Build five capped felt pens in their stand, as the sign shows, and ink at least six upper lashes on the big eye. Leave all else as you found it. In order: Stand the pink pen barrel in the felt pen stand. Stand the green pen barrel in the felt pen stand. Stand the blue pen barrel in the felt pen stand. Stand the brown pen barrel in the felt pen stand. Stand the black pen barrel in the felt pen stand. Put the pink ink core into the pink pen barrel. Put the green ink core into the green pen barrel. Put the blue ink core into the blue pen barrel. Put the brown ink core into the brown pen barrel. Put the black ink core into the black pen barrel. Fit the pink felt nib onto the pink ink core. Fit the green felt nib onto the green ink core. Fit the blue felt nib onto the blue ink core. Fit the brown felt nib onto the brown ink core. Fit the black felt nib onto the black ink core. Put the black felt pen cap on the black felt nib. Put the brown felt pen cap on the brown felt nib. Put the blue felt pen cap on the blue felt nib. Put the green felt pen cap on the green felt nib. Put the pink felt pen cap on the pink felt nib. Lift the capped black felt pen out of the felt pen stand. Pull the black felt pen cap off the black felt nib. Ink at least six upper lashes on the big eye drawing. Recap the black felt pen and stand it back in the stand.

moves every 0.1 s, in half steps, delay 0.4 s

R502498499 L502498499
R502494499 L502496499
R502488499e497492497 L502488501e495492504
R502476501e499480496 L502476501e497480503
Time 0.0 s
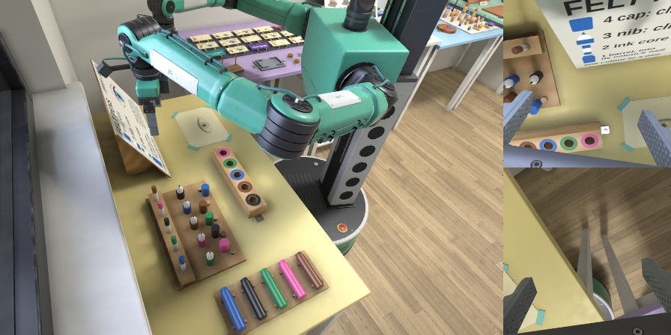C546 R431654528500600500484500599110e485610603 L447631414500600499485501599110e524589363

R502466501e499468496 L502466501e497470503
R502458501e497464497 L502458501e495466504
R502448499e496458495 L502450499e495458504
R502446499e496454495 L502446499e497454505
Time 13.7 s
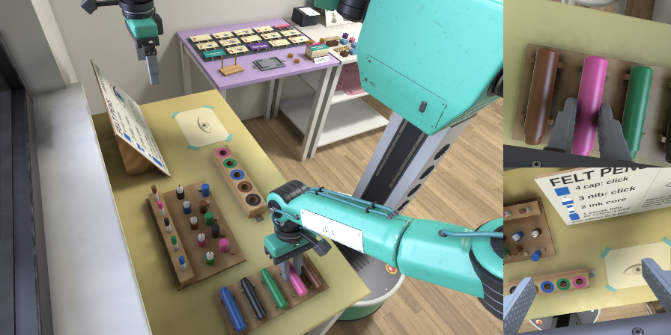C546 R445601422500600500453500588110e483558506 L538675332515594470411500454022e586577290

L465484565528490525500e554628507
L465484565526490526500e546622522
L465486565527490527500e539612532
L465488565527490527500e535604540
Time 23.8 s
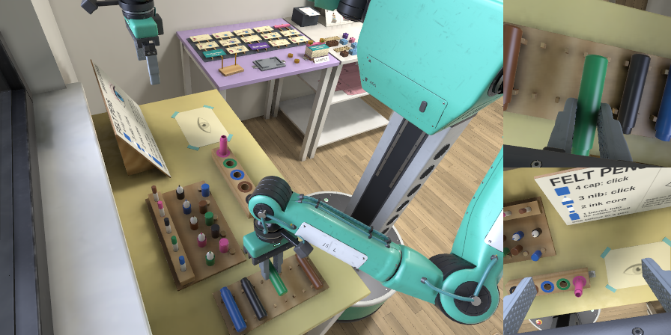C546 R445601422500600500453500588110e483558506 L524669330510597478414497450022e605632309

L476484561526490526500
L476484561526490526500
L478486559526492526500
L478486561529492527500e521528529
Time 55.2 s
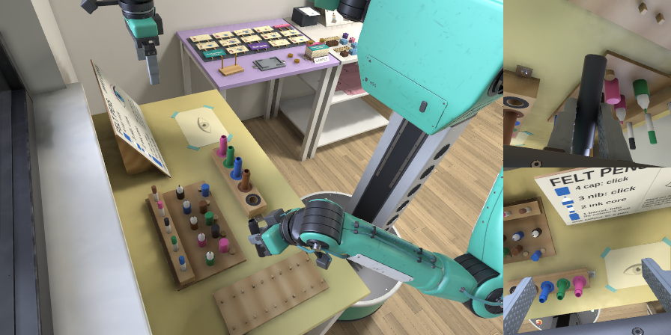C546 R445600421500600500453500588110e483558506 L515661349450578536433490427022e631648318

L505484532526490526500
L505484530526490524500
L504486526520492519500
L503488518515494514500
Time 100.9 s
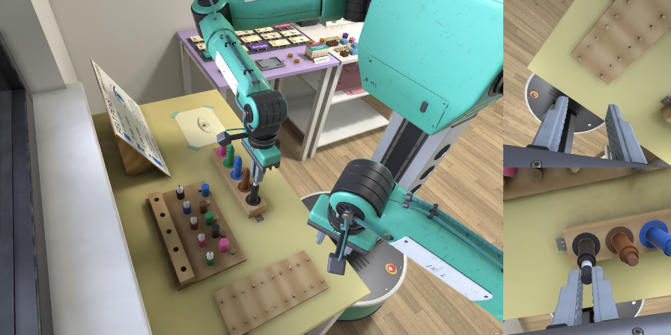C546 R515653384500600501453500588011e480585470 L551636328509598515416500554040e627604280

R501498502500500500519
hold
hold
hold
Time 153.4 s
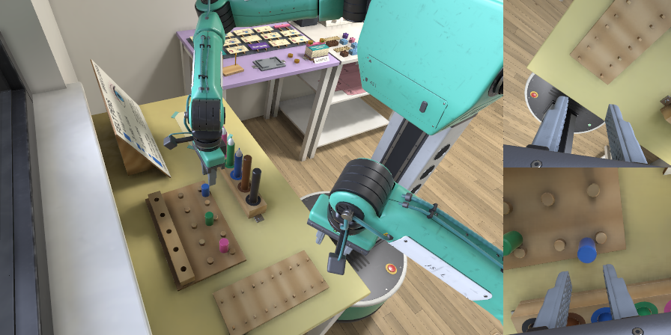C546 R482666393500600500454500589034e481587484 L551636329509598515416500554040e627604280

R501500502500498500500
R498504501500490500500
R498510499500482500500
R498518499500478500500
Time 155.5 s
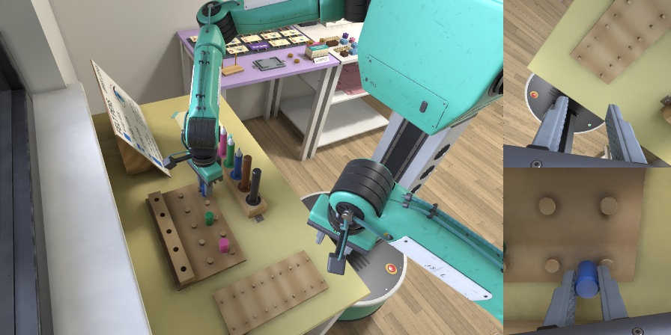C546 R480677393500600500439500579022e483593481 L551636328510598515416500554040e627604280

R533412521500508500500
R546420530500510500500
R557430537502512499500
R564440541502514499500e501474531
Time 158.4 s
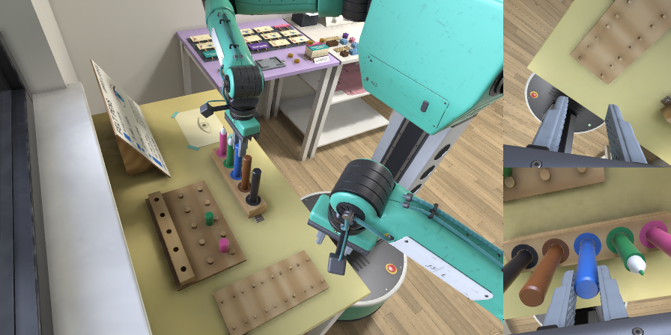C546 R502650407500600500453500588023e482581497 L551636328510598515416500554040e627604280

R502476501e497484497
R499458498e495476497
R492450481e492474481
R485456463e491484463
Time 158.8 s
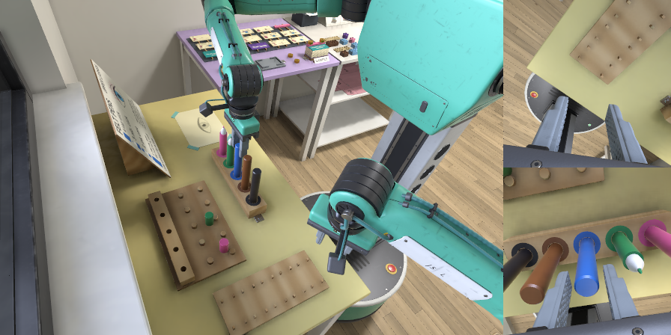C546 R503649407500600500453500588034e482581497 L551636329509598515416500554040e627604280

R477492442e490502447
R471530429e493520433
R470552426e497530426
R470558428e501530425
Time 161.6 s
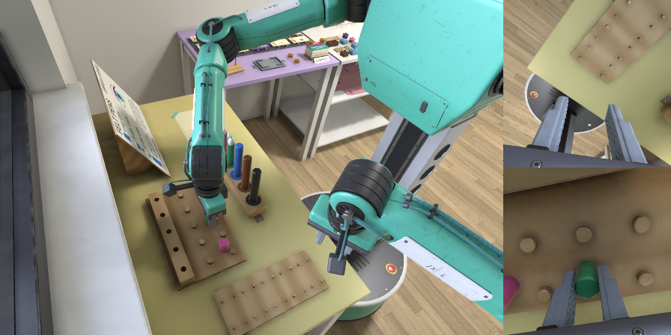C546 R485678368500600500453500588022e485595458 L551636328509598515416500554040e627604280

R503416510
R505402524e483452526
R510410549e481452549
R516424575e484460572
R521440592e490468584
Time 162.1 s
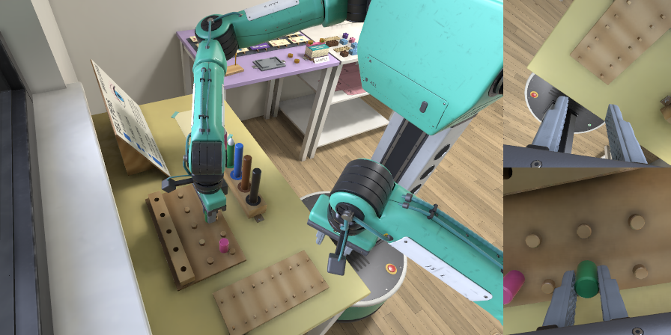C546 R485672368500600500453500589022e484593459 L551636328510598515416500554040e627604280

R521446598
R523454604
R523460606
R523466606
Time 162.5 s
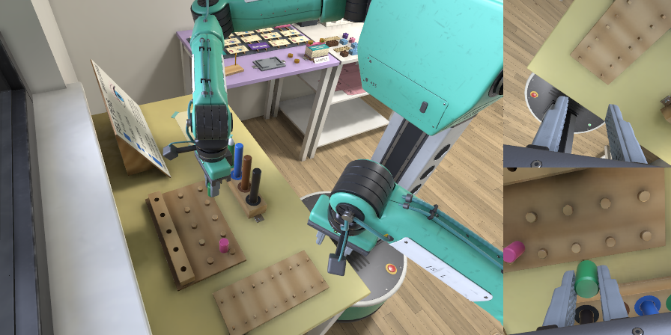C546 R487654378499600500453500588022e480583470 L551636328509598515416500554040e627604280

R521472600
R518480582
R514486561
R508494533
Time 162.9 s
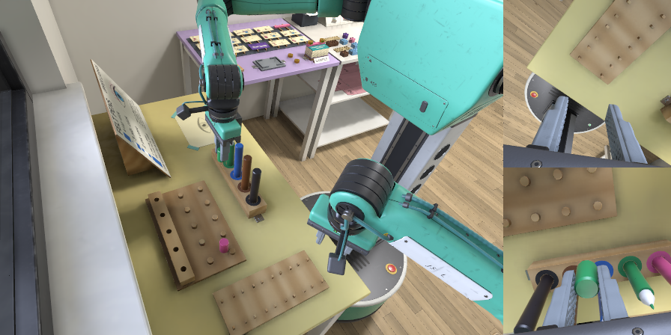C546 R492643399499600499453500588022e480577491 L551636329509598515416500554040e627604280

hold
hold
hold
R507512502e499502496
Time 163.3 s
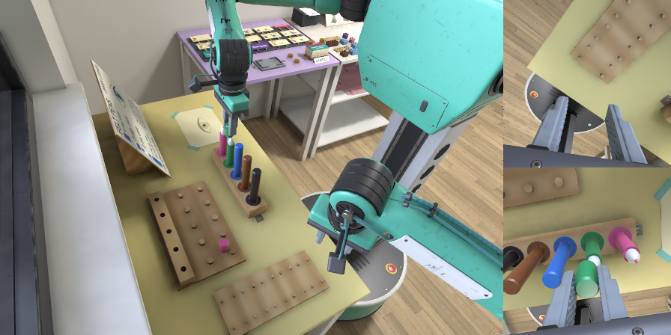C546 R495639417500600500453500588022e485574509 L551636329509598515416500554040e627604280

R509526503e499504496
R507532502
R502532499
R502534501
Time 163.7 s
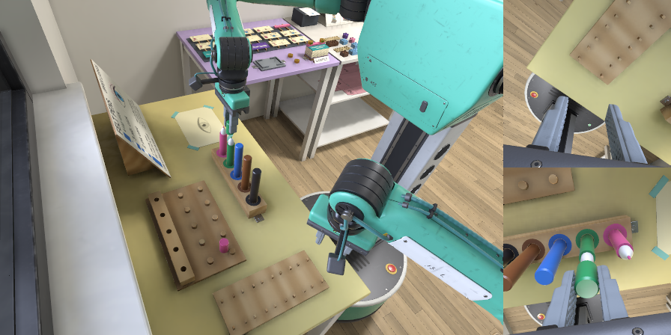C546 R495639418500600500453500588022e485574510 L551636328510598515416500554040e627604280

R501532502
R502528501
R502524499
hold
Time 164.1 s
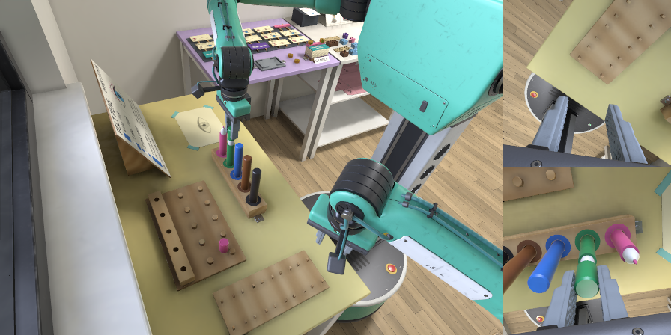C546 R496645418500600500453500588022e485576510 L551636329509598515416500554040e627604280

R501520504
R501520504
hold
hold
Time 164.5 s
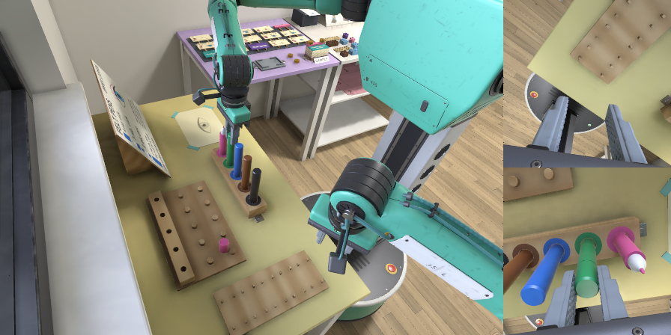C546 R496650418499600500453500588022e485578509 L551636329509598515416500554040e627604280

hold
hold
R503506503
R503496503499500498512
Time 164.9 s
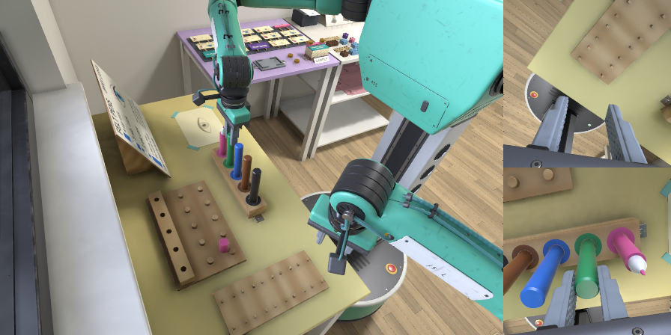C546 R496650418499600500453500588022e485578509 L551636329509598515416500554040e627604280

R503494503
R502494501
R502494501
R502492501
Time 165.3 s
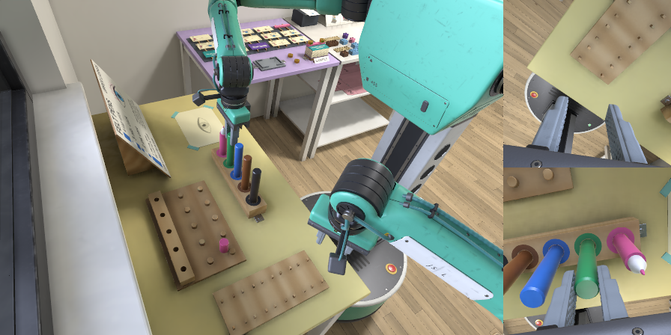C546 R496650418499600500453500588022e485578509 L551636328509598515416500554040e627604280

R500470500
R501448496
R503446468
R504464436e477490430
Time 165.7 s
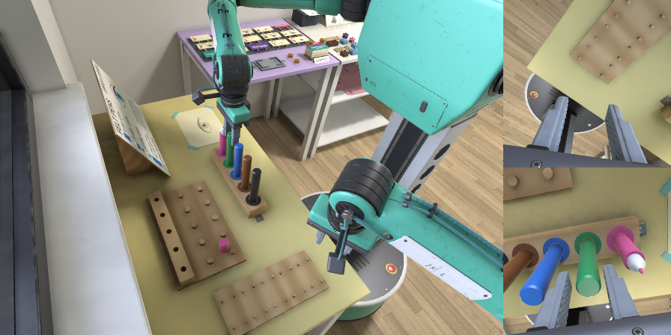C546 R496649418500600500453500588034e485578510 L551636329509598515416500554040e627604280

R502494410e473500404
R503522397
R502536395
R503540397
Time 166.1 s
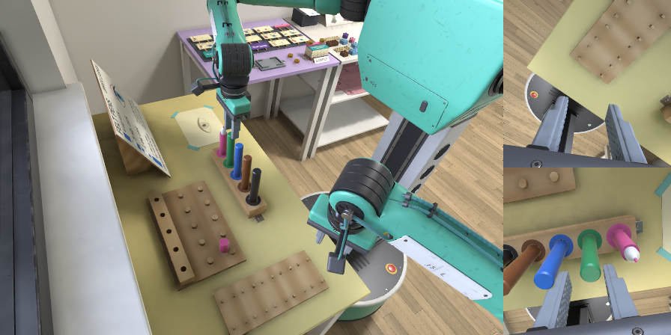C546 R496641416500600499453501588034e484576508 L551636329509598515416500554040e627604280

R505546398
R503550399e508530393
R503554399e515530395
R503554403e521532402
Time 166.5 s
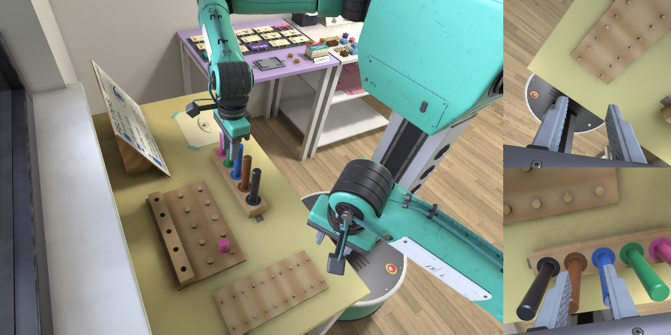C546 R496644394500600500453500588034e480578486 L551636328510598515416500554040e627604280

R503556403
R500552410
R501544425
R501532446
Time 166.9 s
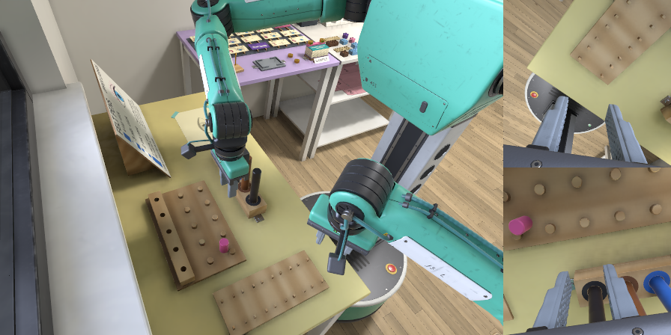C546 R497654372500600500454500589034e481584463 L551636328510598515416500554040e627604280

R501516475
R501504496
hold
hold
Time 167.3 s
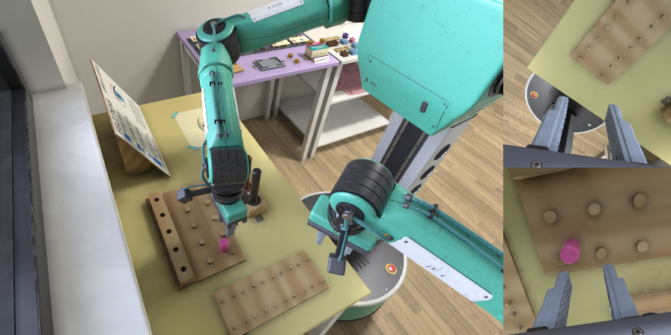C546 R497666353500600500453500589034e487591444 L551636328509598515416500554040e627604280

hold
hold
R498518501
R493538498
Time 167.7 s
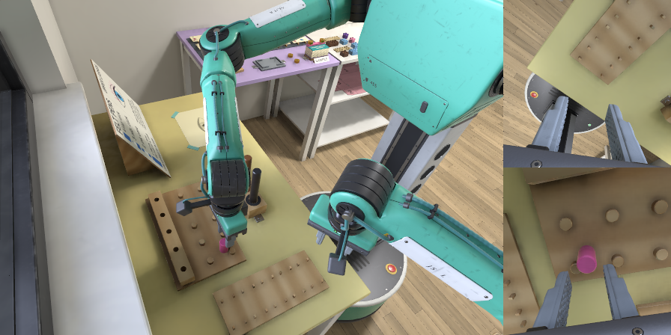C546 R497668349500600500453500588034e489593440 L551636328509598515416500554040e627604280

R496544499
R500538500e510514491
R501522502
R501508504
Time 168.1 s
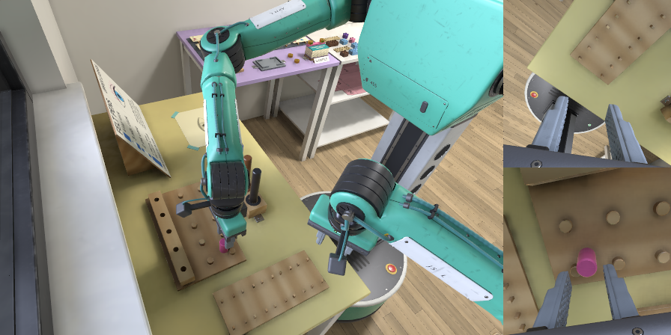C546 R497671349500600500453500588034e489594440 L551636328509598515416500554040e627604280

hold
hold
R501498502500500500466
hold
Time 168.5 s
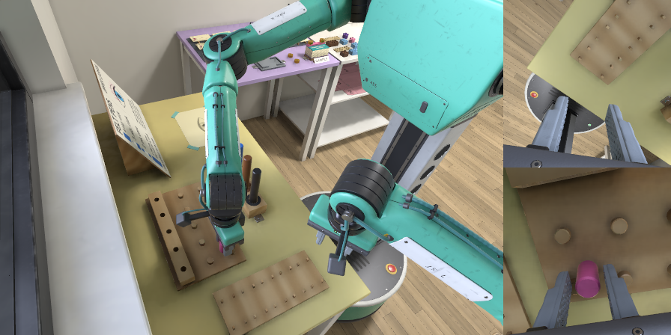C546 R496678348500600500453500588034e491597438 L551636328509598515416500554040e627604280

hold
hold
R501494502
R501472502
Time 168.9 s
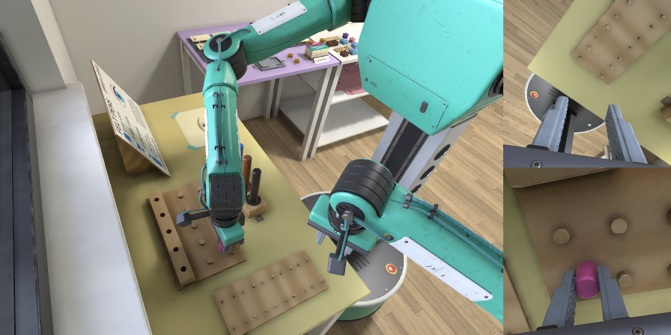C546 R496678348500600500453500588022e491597439 L551636328509598515416500554040e627604280

R501446504
R500420508
R499406517
R496410543e472454540
R496422570e468456562
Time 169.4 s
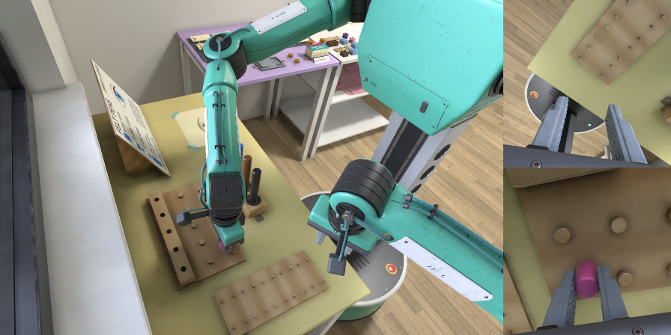C546 R496676348500600500453500588022e491596439 L551636328509598515416500554040e627604280

R493434588e470462580
R494442592
R493446596
R491452597
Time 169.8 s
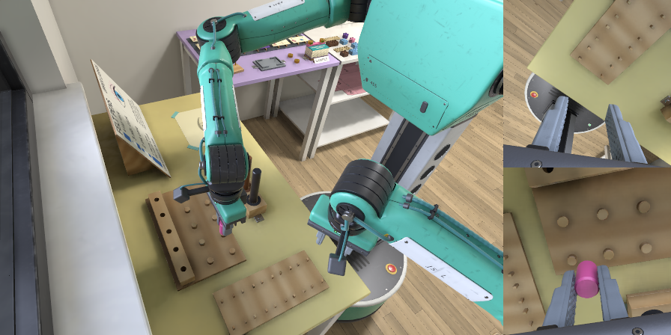C546 R496658353500600500453500588022e486587445 L551636328509598515416500554040e627604280

R492462600
R492470605
R492478607e502478599
R492486607
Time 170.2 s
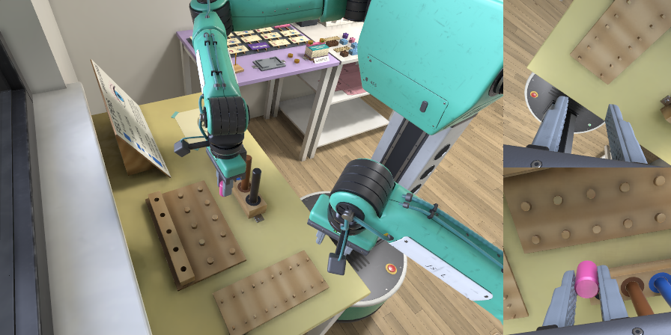C546 R494645372500600499453501588022e480580464 L551636328509598515416500554040e627604280

R492492607
R493496609
R494500606
R494504598
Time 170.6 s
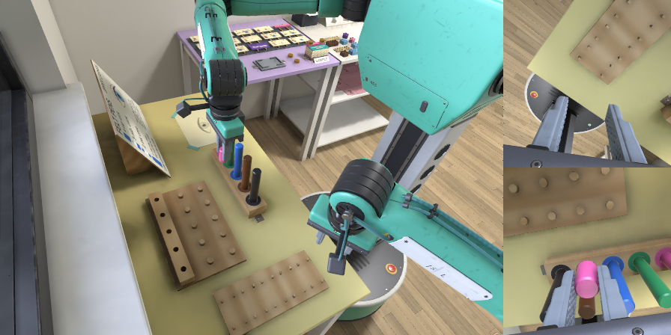C546 R492638394500600499453501588022e479576486 L551636329509598515416500554040e627604280

R494506579
R496504557
R500502529
hold
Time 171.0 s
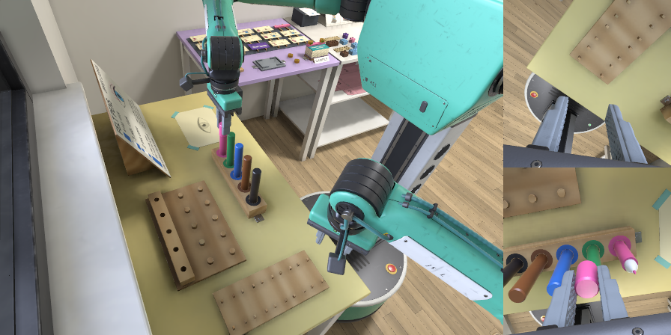C546 R491637417500600499453501588022e485574510 L551636329509598515416500554040e627604280

hold
hold
hold
hold
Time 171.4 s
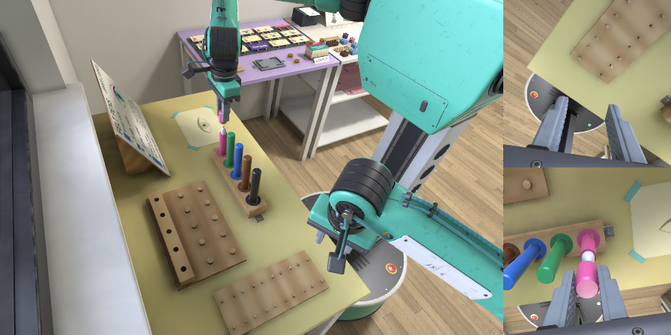C546 R489638429500600499453501588022e490573522 L551636329509598515416500554040e627604280

R502512501
R503526503e499504496
R503534503
R502532501
R502532501
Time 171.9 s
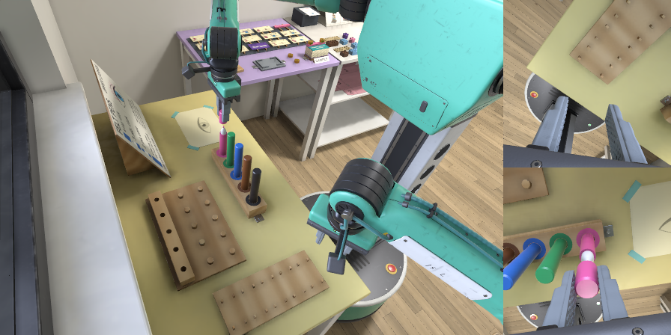C546 R490639429500600500453500588022e490573522 L551636329510598515416500554040e627604280

R502530499
R502528499
R502524501
R501524504
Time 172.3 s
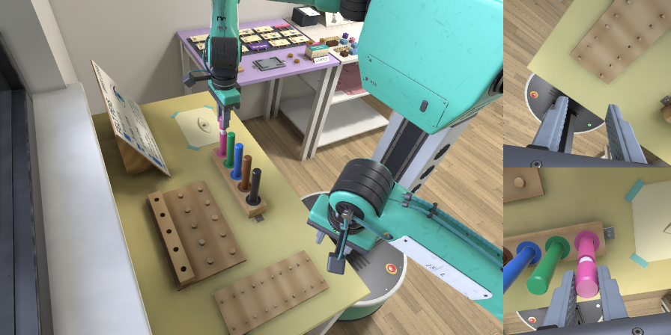C546 R490645430500600500453500588022e490574522 L551636329510598515416500554040e627604280

hold
R501520504
hold
hold
